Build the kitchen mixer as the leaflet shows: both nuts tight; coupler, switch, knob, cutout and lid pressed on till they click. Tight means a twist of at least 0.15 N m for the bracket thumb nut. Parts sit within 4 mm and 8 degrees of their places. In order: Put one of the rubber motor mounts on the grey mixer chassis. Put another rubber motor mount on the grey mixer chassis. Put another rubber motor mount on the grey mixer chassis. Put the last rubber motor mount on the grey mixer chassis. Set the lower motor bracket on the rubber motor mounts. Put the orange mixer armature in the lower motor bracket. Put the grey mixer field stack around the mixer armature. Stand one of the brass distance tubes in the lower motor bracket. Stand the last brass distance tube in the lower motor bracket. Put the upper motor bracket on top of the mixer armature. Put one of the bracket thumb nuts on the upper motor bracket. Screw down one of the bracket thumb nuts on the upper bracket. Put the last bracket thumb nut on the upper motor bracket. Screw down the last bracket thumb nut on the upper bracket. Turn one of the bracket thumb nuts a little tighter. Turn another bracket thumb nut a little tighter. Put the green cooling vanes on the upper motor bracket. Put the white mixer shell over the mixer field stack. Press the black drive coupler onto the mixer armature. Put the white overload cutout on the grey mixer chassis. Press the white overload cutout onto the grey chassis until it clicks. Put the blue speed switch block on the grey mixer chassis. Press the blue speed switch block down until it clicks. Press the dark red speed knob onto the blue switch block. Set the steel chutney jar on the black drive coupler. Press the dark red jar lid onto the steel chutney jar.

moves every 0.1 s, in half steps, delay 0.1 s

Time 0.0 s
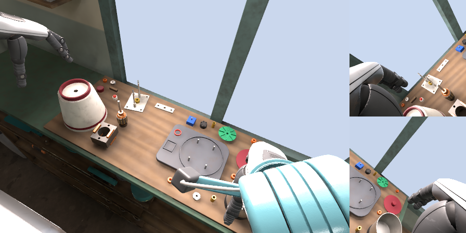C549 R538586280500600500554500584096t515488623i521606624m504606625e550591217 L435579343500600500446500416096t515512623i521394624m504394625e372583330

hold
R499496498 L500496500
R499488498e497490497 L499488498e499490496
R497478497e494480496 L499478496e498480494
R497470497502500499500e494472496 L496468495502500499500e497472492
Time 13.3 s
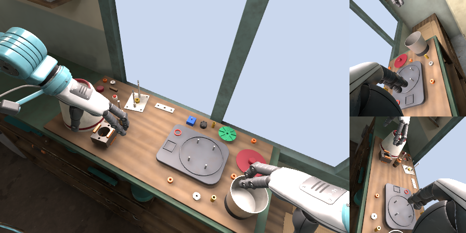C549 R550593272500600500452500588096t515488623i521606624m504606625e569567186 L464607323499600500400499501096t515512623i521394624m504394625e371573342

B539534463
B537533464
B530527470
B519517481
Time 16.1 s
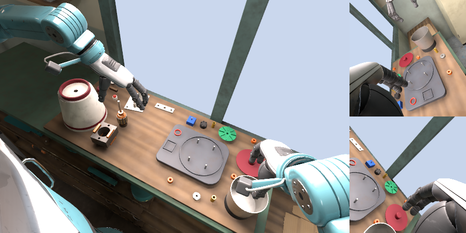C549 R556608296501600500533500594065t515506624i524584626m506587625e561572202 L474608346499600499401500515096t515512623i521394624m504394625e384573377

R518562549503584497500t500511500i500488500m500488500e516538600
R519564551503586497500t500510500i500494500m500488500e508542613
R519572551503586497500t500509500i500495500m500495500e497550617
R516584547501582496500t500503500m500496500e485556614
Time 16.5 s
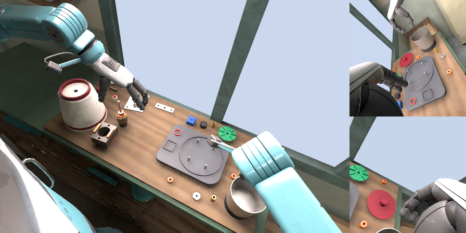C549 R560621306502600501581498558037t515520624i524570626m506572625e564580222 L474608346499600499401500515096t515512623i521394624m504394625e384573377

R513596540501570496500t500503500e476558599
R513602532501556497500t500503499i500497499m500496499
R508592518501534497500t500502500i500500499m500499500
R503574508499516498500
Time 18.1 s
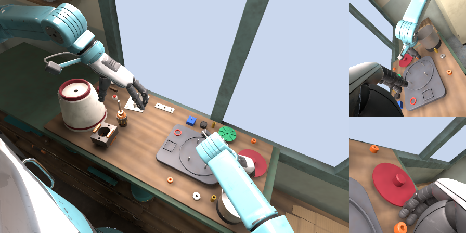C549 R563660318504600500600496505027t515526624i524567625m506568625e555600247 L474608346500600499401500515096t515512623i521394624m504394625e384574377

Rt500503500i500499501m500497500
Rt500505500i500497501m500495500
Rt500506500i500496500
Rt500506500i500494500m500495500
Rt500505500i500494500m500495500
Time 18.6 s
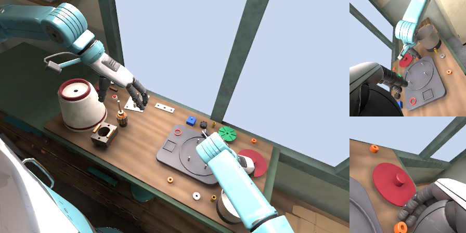C549 R563660318504600500600496505020t515529625i524564626m506563625e555600247 L474608346500600499401500515096t515512623i521394624m504394625e384574377

Rt500506500i500494500m500495500
Rt500506500i500493500m500495500
Rt500502499m500499499
Rt500508497i499497498m500497498
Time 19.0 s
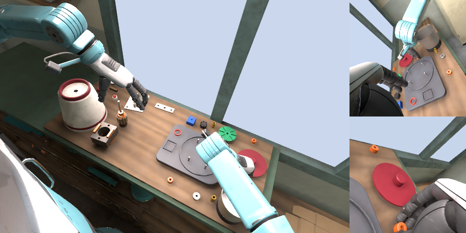C549 R563659318504600500600496505012t515532626i524558626m506559626e555600247 L474608346500600499401500515096t515512623i521394624m504394625e384574377

Rt501515495i498495497m500495497
R500500500500498500500t502519494i498493497m500493497
R499488503502494499500i498492497
R497476505502488499500
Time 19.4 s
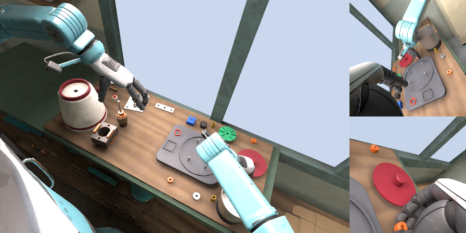C549 R563659318504600500600496506010t515534624i524559626m506558625e555600247 L474608346500600499401500515096t515512623i521394624m504394625e384574377

R493470511500468500500t502516495i498491497
R489470516500448500500
R484474522500434500500
R483478525500426500500e518468466
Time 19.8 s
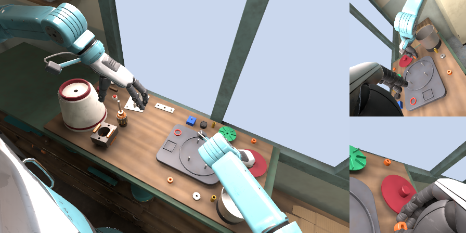C549 R561653321504600502594495533010t515534625i524559626m506559625e558597243 L474608347500600499401500515096t515512623i521394624m504394625e384574377

R482482527500424500500
R484482527500424500500
R483484525501422502500
R483486525501422502500
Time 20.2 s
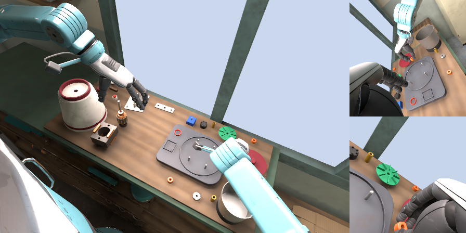C549 R557649327503600503558496581010t515534625i524559626m506558625e561590235 L474608346500600499401500515096t515512623i521394624m504394625e384573377

R481488525501422502500
R484488527500424500500e508466510
R484488527500424500500
R486488528501426502500
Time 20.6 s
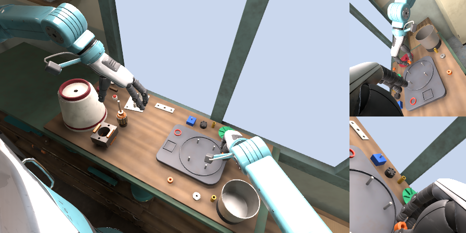C549 R554647332501600504513496599010t515534625i524559626m506558625e563585235 L474608346499600499401500515096t515512623i521394624m504394625e384573377

R486490528501428502500
R485490526500428500500
R483492525500428500500
R482496523501432502500
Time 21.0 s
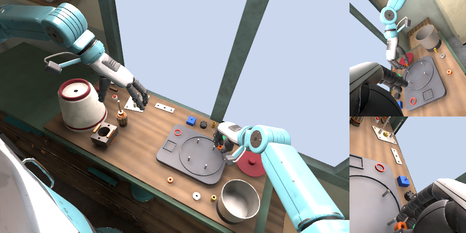C549 R551645337499600504462496593010t515534625i524559626m506558625e562583243 L474608346499600499401500515096t515512623i521394624m504394625e384573377

R485504518503446501500
R490512514502460499500
R496512506499478498500
R499506503
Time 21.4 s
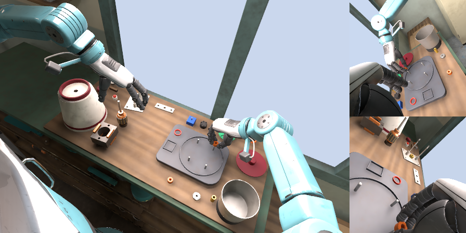C549 R548646341497600504432495574010t515534625i524559626m506558625e558587254 L474608346499600499401500515096t515512623i521394624m504394625e384573377

hold
R500500500500500500500
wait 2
R500504500
R502510499501500502500
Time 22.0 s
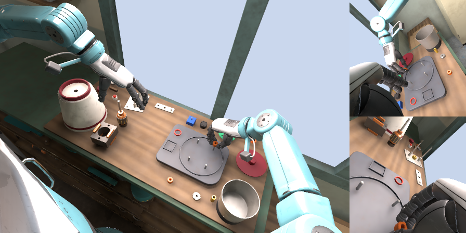C549 R548646341497600503431496573010t515534625i524559626m506558625e557588255 L474608346500600499401500515096t515512623i521394624m504394625e384573377

R502512499
R500512500
R498508501
hold
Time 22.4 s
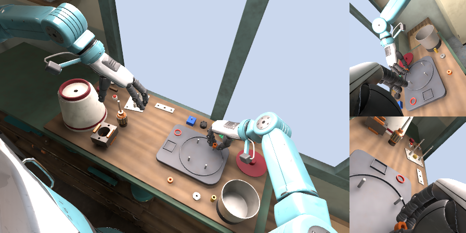C549 R548649341496600503431495573010t515534625i524559626m506558625e556589255 L474608346500600499401500515096t515512623i521394624m504394625e384573377

hold
hold
R500514500
R500526500t501515494
R500528500
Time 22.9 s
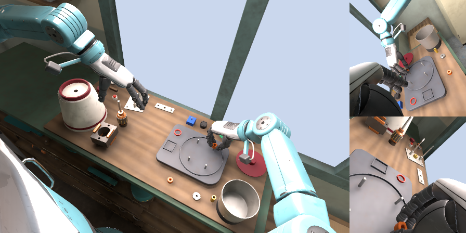C549 R548650341496600503431495573010t516534625i524559626m506558625e556590256 L474608346500600499401500515096t515512623i521394624m504394625e384573377

R502520499
R500510500
hold
hold
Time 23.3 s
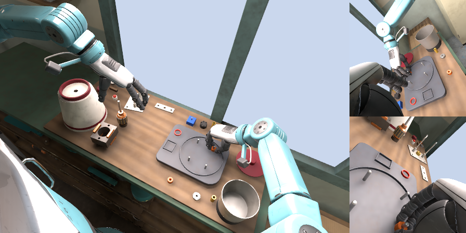C549 R548654341496600504431495573010t516534624i524559626m506558625e555592256 L474608346500600499401500515096t515512623i521394624m504394625e384573377

Rt500511497i499493498m500495498
Rt500504499i500498499m500498499
Rt500499500i500501500m500501500
R502496499500502500500t500499500i500502500
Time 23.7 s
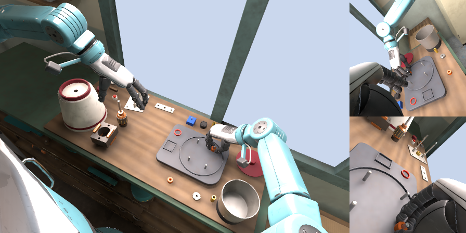C549 R548654341496600504431495573010t515534624i524559626m506558625e555592256 L474608346500600499401500515096t515512623i521394624m504394625e384573377

R508480499500506500500t500498500i499502500m500502500
R518466503500514500500t500498500i499502500m500502500e513474489
R539470508500534500500t500495500i500507500m500506500
R559486514500554500500t500495500i500507499m500507500
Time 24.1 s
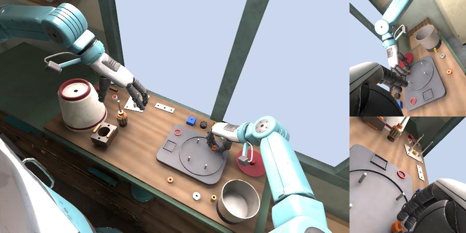C549 R551650341497600504437495578016t515531624i524562626m506561625e557588254 L474608346500600499401500515096t515512623i521394624m504394625e384573377

R573500516500568500500t500496500i500505499
R578504518500572500500
R580504518500574500500
R580504518499574498500t500499500e503474509
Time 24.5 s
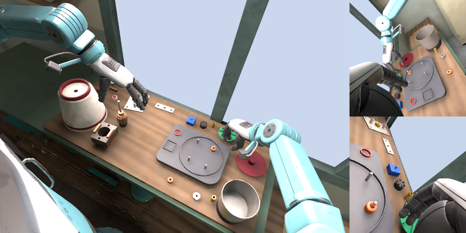C549 R564649344498600504474495596026t515527624i524568625m506568625e559586252 L474608346500600499401500515096t515512623i521394624m504394625e384573377

R580504518499574498500e500472519
R578502518501572497500
R571504516501566497500
R562502515501558497500
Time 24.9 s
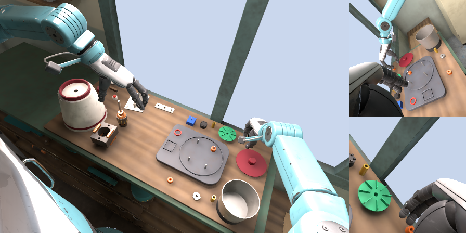C549 R580650347500600504526496596027t515526624i524568625m506568625e559582255 L474608347499600499401500515096t515512623i521394624m504394625e384574377

R550502511499546498500
R539502510499536498500
R523502505499522498500
hold
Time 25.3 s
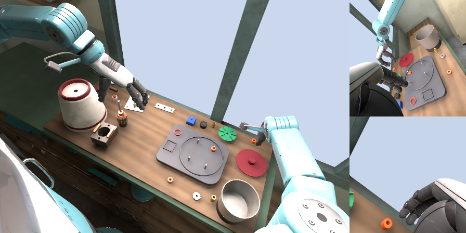C549 R591651350502600504557496582027t515526624i524568625m506568625e555582262 L474608346499600499401500515096t515512623i521394624m504394625e384574377

R502500499
hold
hold
R491520516
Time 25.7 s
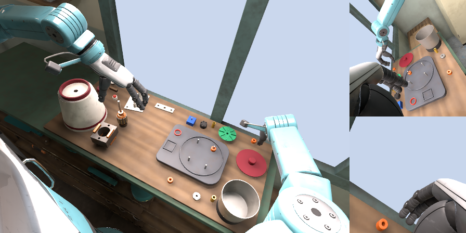C549 R592651350503600504560495580027t515526624i524568625m506568625e555582263 L474608346500600499401500515096t515512623i521394624m504394625e384574377

R480538530500498500500
R481546525
R493538511
R500524500
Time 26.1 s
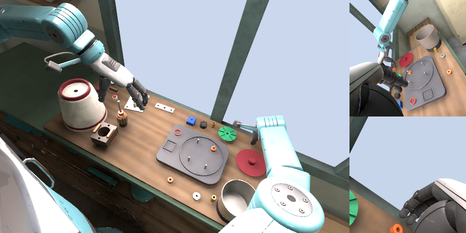C549 R589658354503600503560496580027t515526624i524568625m506568625e551586268 L474608347499600499401500515096t515512623i521394624m504394625e384574377

hold
R501502502
hold
R500502500
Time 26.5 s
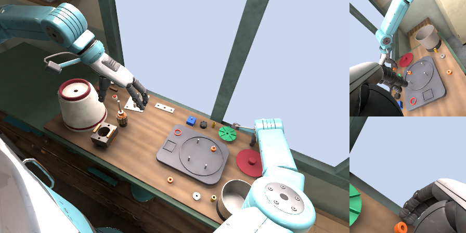C549 R589660355503600504560495580028t515525624i524568625m506568625e549588269 L474608346500600499401500515096t515512623i521394624m504394625e384574377

Rt500505500i500497500m500495500
hold
Ri500497500m500495500
Rt501506500i500496500m500495500
Rt501505500m500495500
